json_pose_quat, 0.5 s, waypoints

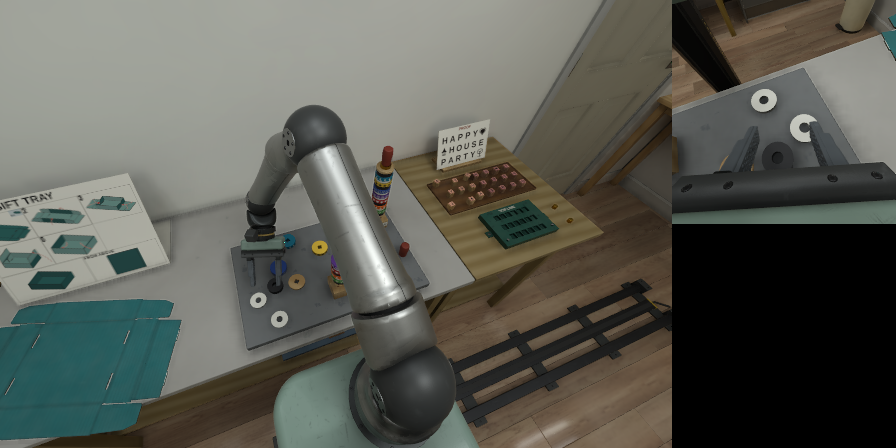R 411 189 93, -67 20 -72, 30 95 0, 59. Base. Head -19 52. Camera 3 125 817, 58 -20 -79, -33 -94 0
{"arm": {"position": [0.411, 0.189, 0.093], "rotation": [0.372, -0.140, -0.916, -0.054], "gripper": 0.059}, "base": [0.000, 0.000, 0.000], "head": [-0.336, 0.909]}

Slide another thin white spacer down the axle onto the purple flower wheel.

{"arm": {"position": [0.403, 0.223, 0.073], "rotation": [0.370, -0.141, -0.917, -0.056]}, "head": [-0.339, 0.908]}
